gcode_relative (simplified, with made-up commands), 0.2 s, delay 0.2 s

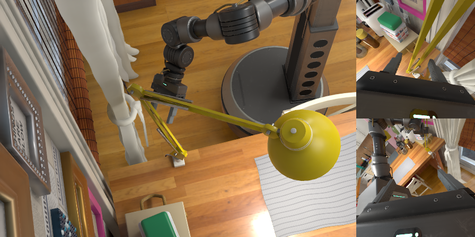R 314 -4 1506, 10 86 -51, 88 -32 -36, 110. L 572 568 1256, 38 67 -63, 66 -68 -32, 68. Camera 514 1389 2977, 0 -42 -91, -99 11 -5

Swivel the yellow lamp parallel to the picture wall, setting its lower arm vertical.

T2 G91 G1 X0.1 Y2.1 Z-1.1 A0.0 B0.0 C0.0 S60.2
